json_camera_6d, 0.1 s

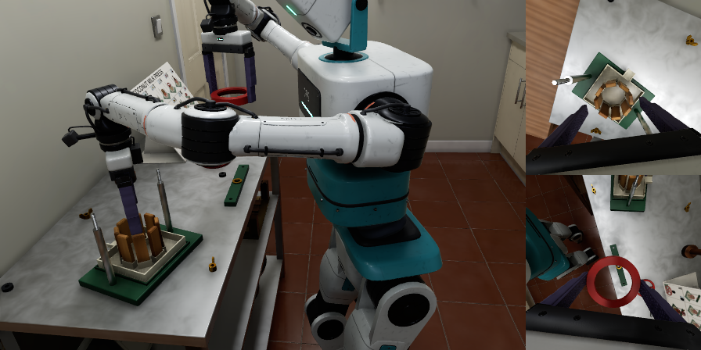R -83 -217 1159, 7 88 46, -84 -19 50, 115. L -290 86 960, 7 88 46, -33 -42 85, 121. Base. Camera 641, -7 -88 -46
{"right": {"position": [-0.083, -0.217, 1.159], "rotation": [-0.533, 0.426, -0.731, -0.843, -0.193, 0.502], "gripper": 0.115}, "left": {"position": [-0.290, 0.086, 0.960], "rotation": [-0.941, 0.212, -0.263, -0.331, -0.417, 0.846], "gripper": 0.121}, "base": [0.000, 0.000, 0.000]}

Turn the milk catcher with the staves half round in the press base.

{"right": {"position": [-0.083, -0.217, 1.158], "rotation": [-0.533, 0.426, -0.731, -0.843, -0.193, 0.502], "gripper": 0.105}, "left": {"position": [-0.290, 0.087, 0.961], "rotation": [-0.942, 0.210, -0.263, -0.330, -0.421, 0.845], "gripper": 0.120}, "base": [0.000, 0.000, 0.000]}
